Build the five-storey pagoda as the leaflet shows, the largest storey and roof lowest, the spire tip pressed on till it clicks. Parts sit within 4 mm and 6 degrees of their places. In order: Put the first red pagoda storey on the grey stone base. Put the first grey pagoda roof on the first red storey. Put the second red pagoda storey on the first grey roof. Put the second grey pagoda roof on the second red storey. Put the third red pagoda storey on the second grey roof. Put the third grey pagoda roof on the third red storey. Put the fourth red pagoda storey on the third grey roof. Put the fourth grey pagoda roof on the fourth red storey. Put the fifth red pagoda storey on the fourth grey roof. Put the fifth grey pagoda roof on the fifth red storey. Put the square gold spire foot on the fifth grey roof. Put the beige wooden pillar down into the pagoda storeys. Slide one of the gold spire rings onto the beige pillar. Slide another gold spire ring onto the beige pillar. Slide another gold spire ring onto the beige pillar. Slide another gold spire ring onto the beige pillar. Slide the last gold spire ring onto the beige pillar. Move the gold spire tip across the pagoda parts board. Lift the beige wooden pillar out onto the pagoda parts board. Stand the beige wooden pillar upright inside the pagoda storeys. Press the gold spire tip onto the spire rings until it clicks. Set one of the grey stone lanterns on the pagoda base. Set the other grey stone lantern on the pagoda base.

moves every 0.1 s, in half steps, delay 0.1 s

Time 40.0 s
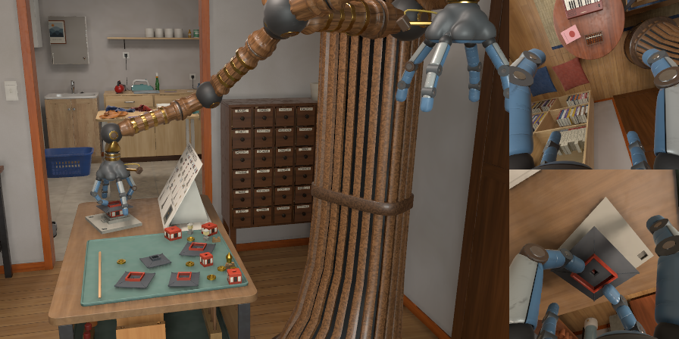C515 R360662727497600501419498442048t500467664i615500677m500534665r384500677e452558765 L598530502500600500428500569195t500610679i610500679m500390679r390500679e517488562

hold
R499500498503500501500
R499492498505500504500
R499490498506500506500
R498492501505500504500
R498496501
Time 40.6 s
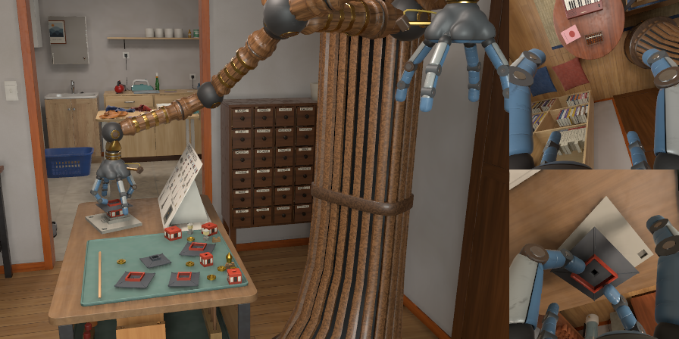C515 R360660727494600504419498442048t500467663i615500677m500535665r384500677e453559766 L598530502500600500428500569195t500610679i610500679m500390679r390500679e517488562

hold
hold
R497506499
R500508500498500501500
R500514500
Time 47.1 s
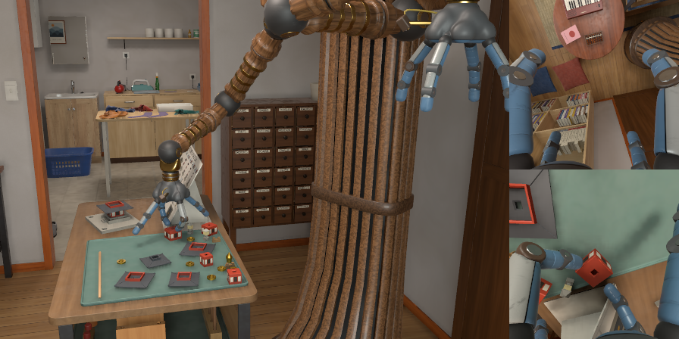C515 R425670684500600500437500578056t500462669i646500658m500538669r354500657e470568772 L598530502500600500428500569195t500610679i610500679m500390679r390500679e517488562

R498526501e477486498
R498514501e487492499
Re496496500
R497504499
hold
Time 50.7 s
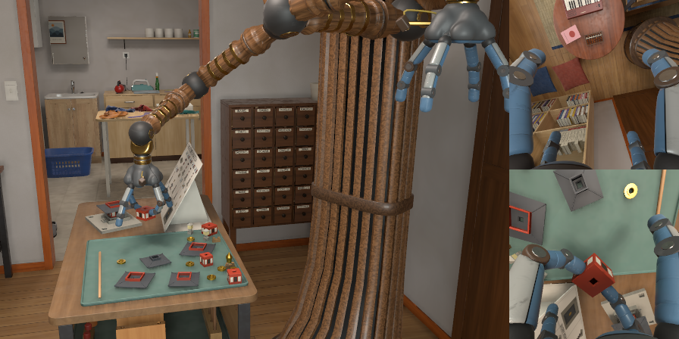C515 R402649667500600500416500554041t500468663i617500677m500529663r382500676e439548759 L598530502500600500428500569195t500610679i610500679m500390679r390500679e517488563

R436496549500464500500e483464515
R442500555500464500500e488466519
R446504557498464501500e492468521
R450504560498464501500
R455504564501466502500
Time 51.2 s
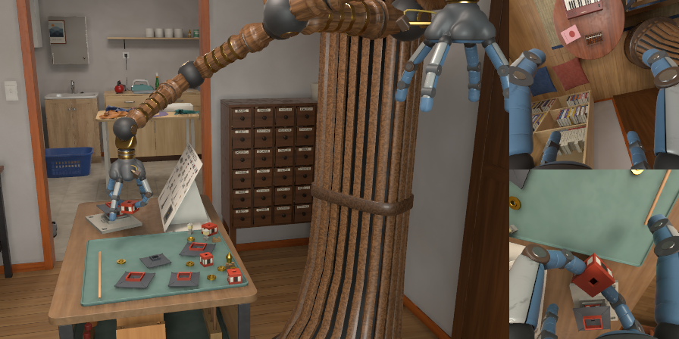C515 R386648681499600500402500522041t500468663i617500677m500529663r382500676e435538763 L598530502500600500428500569195t500610679i610500679m500390679r390500679e517488562

R456506565501466502500
R459508566500464500500e499474522
R460508568500464500500
R460506568501464502500
R463508568500464500500
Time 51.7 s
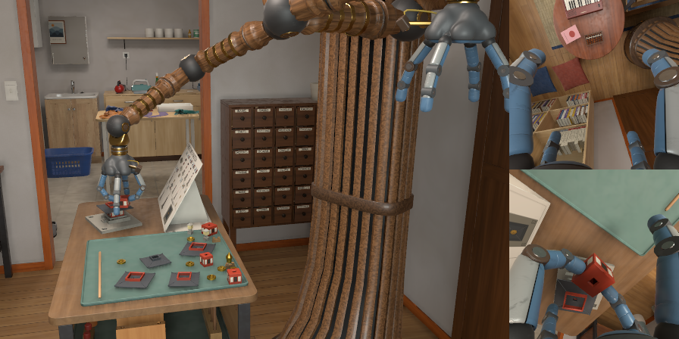C515 R375649699499600500401499487041t500468663i617500677m500529663r382500676e435532769 L598530502500600500428500569195t500610679i610500679m500390679r390500679e517488562

R461508569500464500500e499482513
R460508568501466502500
R462508564501466502500
R466508559502468499500
R470508550502474499500
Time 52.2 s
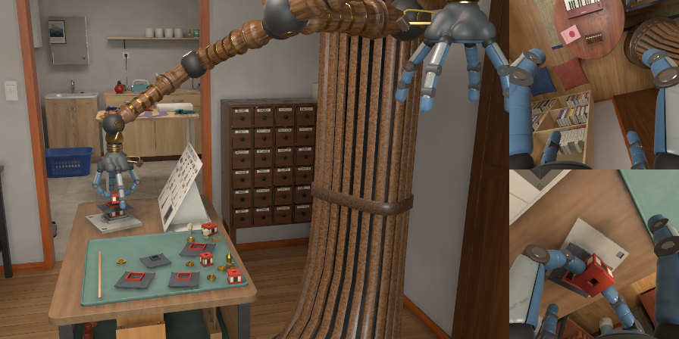C515 R365651718498600500411498455041t500468663i617500677m500529663r382500676e436529773 L598530502500600500428500569195t500610679i610500679m500390679r390500679e517488562

R473512540501478502500
R478518533501482502500
R486518523500490500500
R491518513500494500500e497500495
R496514505
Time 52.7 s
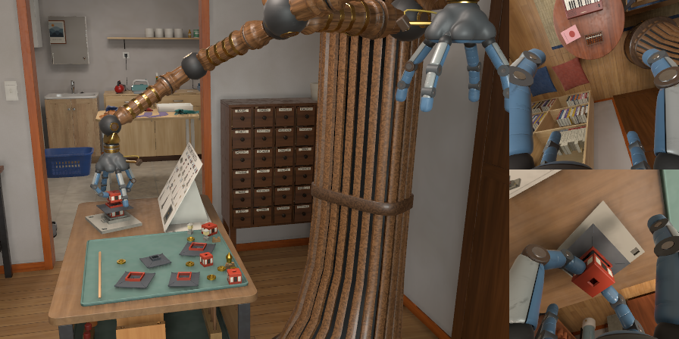C515 R360654727499600499420498440041t500468663i617500677m500529663r382500676e437530773 L598530502500600500428500569195t500610679i610500679m500390679r390500679e517488562

R496508500
hold
hold
hold
R497506499500498500500
R497508499499496503500
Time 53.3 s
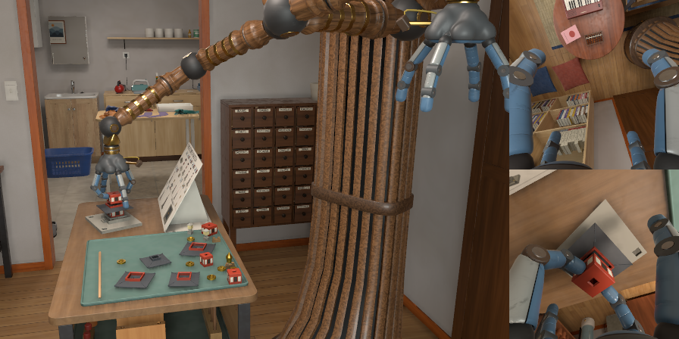C515 R360655727498600500420498439041t500468663i617500677m500529663r382500676e436530772 L598530502500600500428500569195t500610679i610500679m500390679r390500679e517488562

R497514499
R497520499
R497522499
R497518499
hold
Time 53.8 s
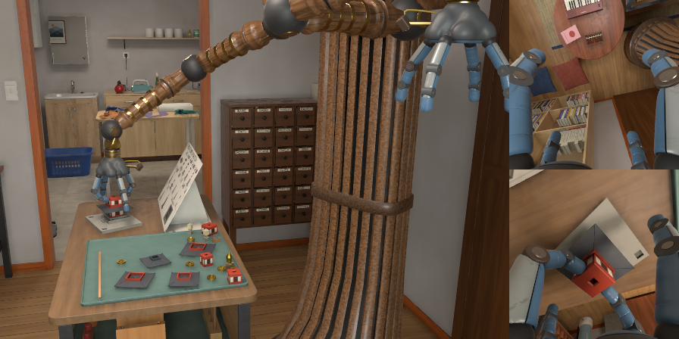C515 R360659727497600499421497438041t500468663i617500677m500529663r382500676e437532771 L598530502500600500428500569195t500610679i610500679m500390679r390500679e517488562

R498506501
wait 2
Rt500507496i499500500m500489494
Rt500502499i499500500m500496498
Rt500499500i501500500m500501500
Rt500499500i501500500
Rt500498501m500501500
Rm500502500
Rt500495506i505500497m500507504r495500497
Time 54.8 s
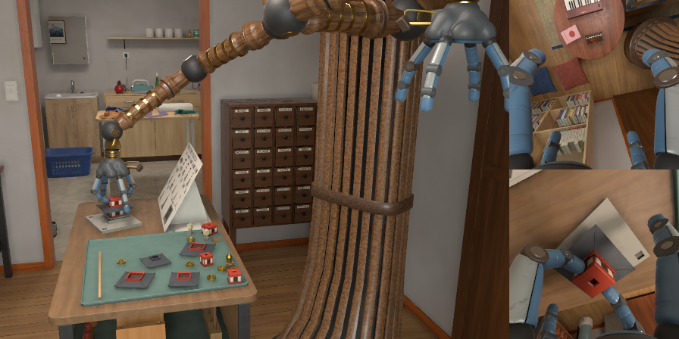C515 R360659727497600499421497438045t500467663i617500677m500531664r382500676e437533771 L598530502500600500428500569195t500610679i610500679m500390679r390500679e517488562

Rt500494507i515500491m500507505r485500491
Rt500497504i517500490m500504503r483500490
Rt500500499i516500489r484500489
R496502500t500502498i514500489r487500490
R496490500t500502498i511500491r490500492
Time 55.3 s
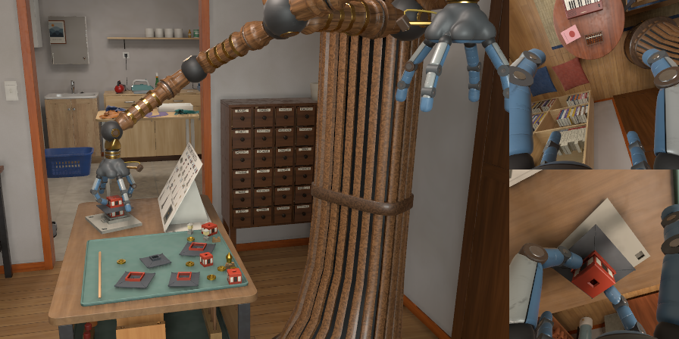C515 R360660727497600499421497438056t500462669i634500667m500538668r365500666e437533771 L598530502500600500428500569195t500610679i610500679m500390679r390500679e517488562

R499476498t500501500
R506468494499498498500
R517466485499494498500i502500499r499500499
R535472469502488499500e499468522
R554480450502484499500e500472519
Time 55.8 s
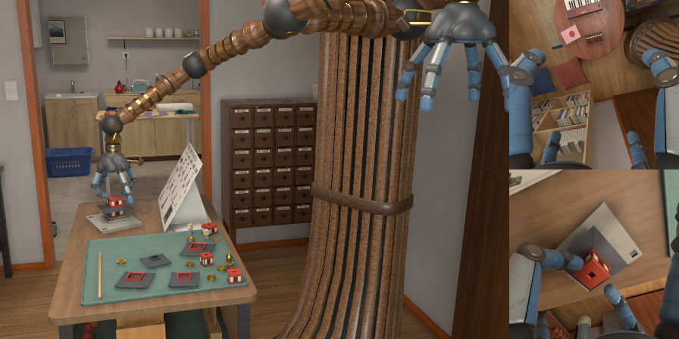C515 R362652726497600499423497437055t500463668i646500658m500538668r354500658e438529775 L598530502500600500428500569195t500610679i610500679m500390679r390500679e517488562

R568484439501482497500e503478517
R575486434499480498500r498500498e503484512
R577494435499480498500e501490506
R579500434501480497500e496496498
R579508434501480497500e495504492
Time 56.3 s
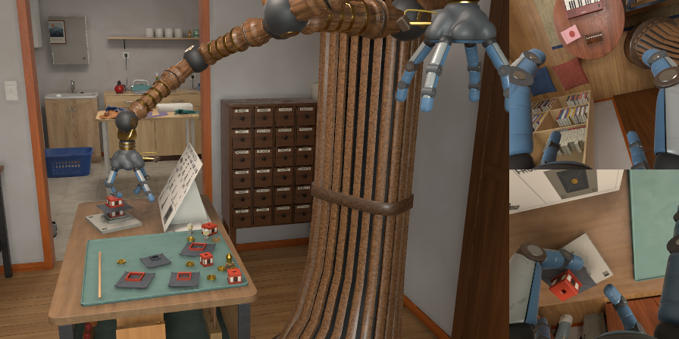C515 R381647709497600499435497424055t500463668i646500657m500538668r356500659e438523779 L598530502500600500428500569195t500610679i610500679m500390679r390500679e517488562

R579512434501480497500t500499500e494510487
R579516434500480496500e490512480
R579518434498480497500
R578520437499480498500
R578522439502480499500
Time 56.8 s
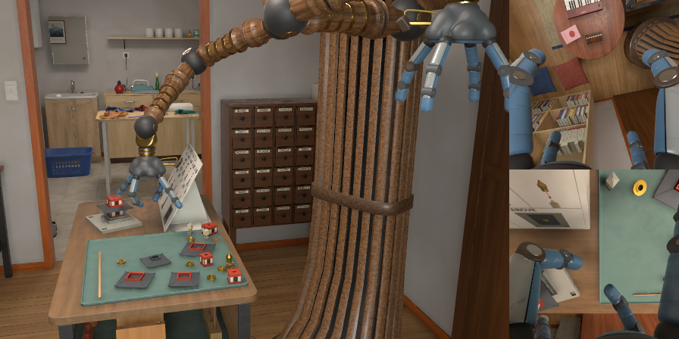C515 R404650691498600499451498413055t500463668i646500658m500538668r356500659e437526775 L598530502500600500428500569195t500610679i610500679m500390679r390500679e517488562

R579524438501480497500
R578524437499482498500e487530456
R578526437499482498500
R578526437501480497500
R576524441502482499500
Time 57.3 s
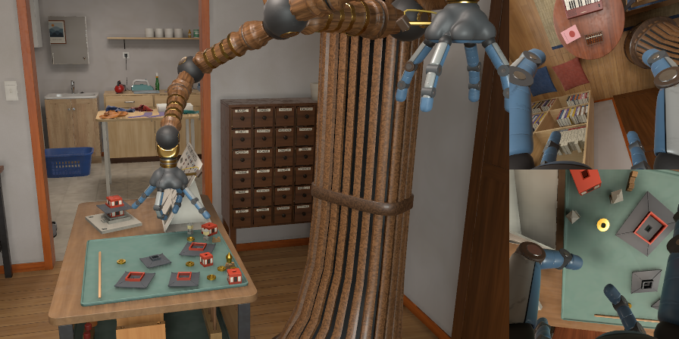C515 R426656674499600499468499405056t500462668i646500658m500538668r356500659e434535765 L598530502500600500428500569195t500610679i610500679m500390679r390500679e517488562

R573524443500482500500
R564522448499484498500
R552520458499488498500
R542518469500490500500
R532518475500492500500
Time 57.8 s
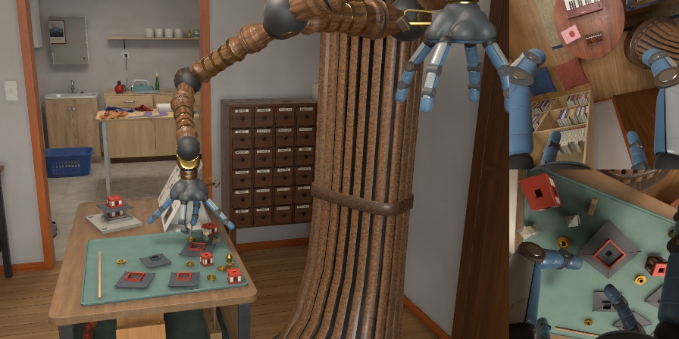C515 R445661659500600500483500401056t500462668i646500658m500538668r356500659e433544751 L598530502500600500428500569195t500610679i610500679m500390679r390500679e517488563

R520516483
R509514492499498498500
R503508498
R500504500
R497502499500500500500
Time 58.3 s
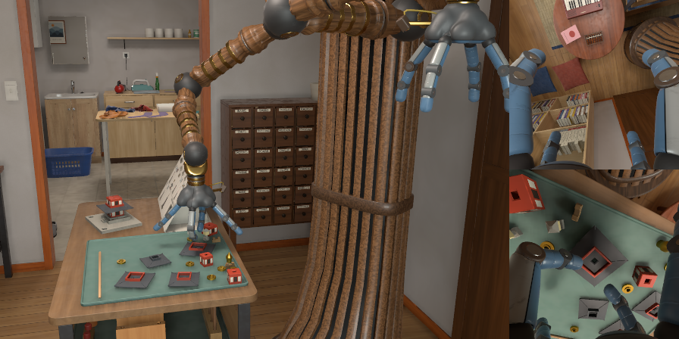C515 R451665655500600500487500401056t500462668i646500658m500538668r356500659e433548747 L598530502500600500428500569195t500610679i610500679m500390679r390500679e517488563

R497502499
R497504499
R500516500
R500530500e502510485
R498542501
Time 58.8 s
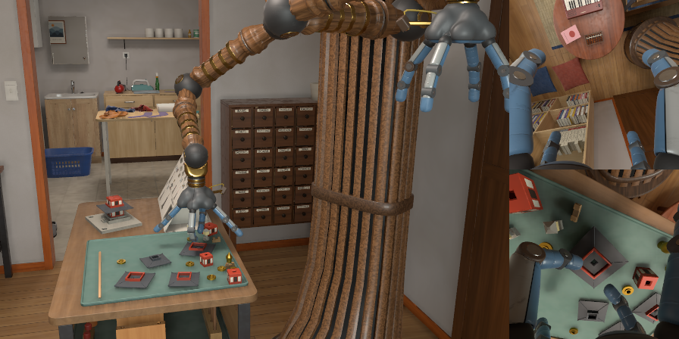C515 R451667654500600500487500401056t500462668i646500658m500538668r356500659e433549746 L598530502500600500428500569195t500610679i610500679m500390679r390500679e517488563

R497546502
R498538501
R498524501
R498512501
hold
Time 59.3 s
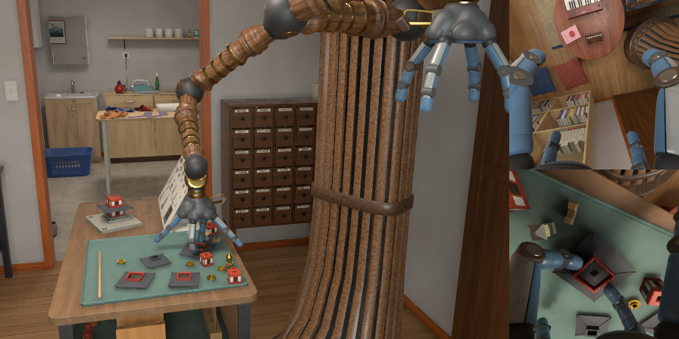C515 R451676655500600500487500401056t500462668i646500658m500538668r356500659e435553743 L598530502500600500428500569195t500610679i610500679m500390679r390500679e517488563

hold
hold
hold
R498500501
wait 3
Rt500506495m500495495r498500498
hold
